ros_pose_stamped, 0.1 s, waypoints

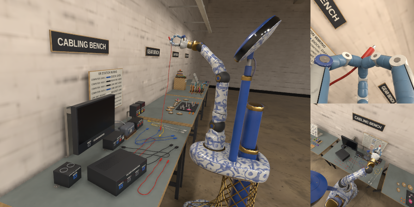R 499 -179 826, 99 -2 16, -10 -86 50, 0, tips 0 -9 133, 5 3 130, -7 6 134. Base. Camera 106 1380 702, 29 -93 -24, -95 -31 6
pose: {position: {x: 0.4986, y: -0.1787, z: 0.8263}, orientation: {x: 0.625, y: 0.164, z: 0.735, w: 0.205}}
gripper: {position: 0.0000}
thumb: {thumb_x: 0.0000, thumb_y: -0.0091, thumb_z: 0.1329}
index: {index_x: 0.0051, index_y: 0.0026, index_z: 0.1300}
middle: {middle_x: -0.0071, middle_y: 0.0056, middle_z: 0.1336}
base: {forward: 0.0000, left: 0.0000, turn_left: 0.000}

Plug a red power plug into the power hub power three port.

pose: {position: {x: 0.4790, y: -0.1884, z: 0.8089}, orientation: {x: 0.630, y: 0.201, z: 0.732, w: 0.164}}
gripper: {position: 0.0215}
thumb: {thumb_x: 0.0000, thumb_y: 0.0121, thumb_z: 0.1134}
index: {index_x: -0.0176, index_y: -0.0103, index_z: 0.1048}
middle: {middle_x: 0.0205, middle_y: -0.0122, middle_z: 0.1000}
base: {forward: 0.0000, left: 0.0002, turn_left: 0.000}
